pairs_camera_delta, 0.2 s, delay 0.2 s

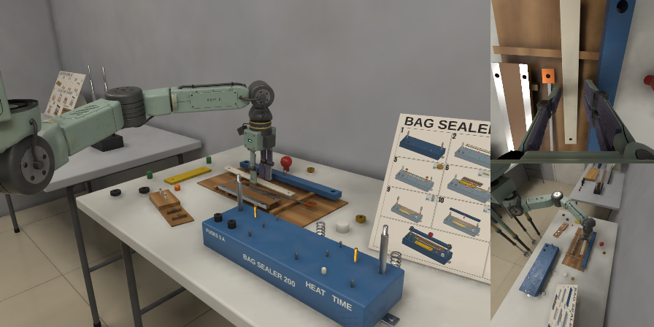R 43 36 1180, 0 93 37, 71 -26 65, 39. Base. Camera 462, -4 -94 -33

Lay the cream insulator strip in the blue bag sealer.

position x=+0 y=+5 z=+2 | base forward=+0 left=+0 turn_left=+0.0
